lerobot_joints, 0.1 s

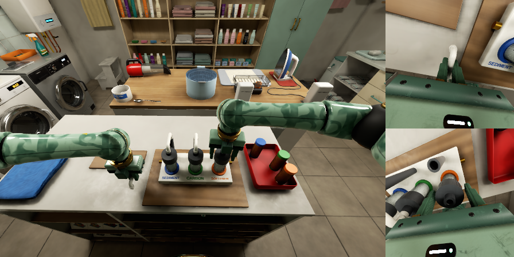R joints 87 30 -98 102 111 -96 -71, 435 -109 131, 0 0 -100, -11 -99 0, 68. L joints 81 52 -105 115 95 -84 92, 382 231 64, 1 1 -100, -1 -100 -1, 11. Torso joints 411. Base. Head 0 45. Camera 124 1 590, 71 0 -71, 1 -100 0
{"right_j1.pos": 87.1, "right_j2.pos": 29.9, "right_j3.pos": -98.0, "right_j4.pos": 102.3, "right_j5.pos": 110.8, "right_j6.pos": -96.2, "right_j7.pos": -70.7, "right_grip.pos": 62, "left_j1.pos": 81.1, "left_j2.pos": 51.7, "left_j3.pos": -105.4, "left_j4.pos": 115.5, "left_j5.pos": 94.7, "left_j6.pos": -84.4, "left_j7.pos": 92.3, "left_grip.pos": 10, "t1.pos": 410.8, "forward.pos": 0.0, "left.pos": 0.0, "turn_left.pos": 0.0, "pan.pos": 0.4, "tilt.pos": 45.0}

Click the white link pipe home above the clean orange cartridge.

{"right_j1.pos": 84.3, "right_j2.pos": 30.1, "right_j3.pos": -94.3, "right_j4.pos": 102.3, "right_j5.pos": 110.5, "right_j6.pos": -99.8, "right_j7.pos": -100.1, "right_grip.pos": 62, "left_j1.pos": 88.5, "left_j2.pos": 53.1, "left_j3.pos": -104.1, "left_j4.pos": 120.1, "left_j5.pos": 103.9, "left_j6.pos": -90.8, "left_j7.pos": 95.6, "left_grip.pos": 0, "t1.pos": 410.9, "forward.pos": 0.0, "left.pos": 0.0, "turn_left.pos": 0.0, "pan.pos": 0.3, "tilt.pos": 45.1}
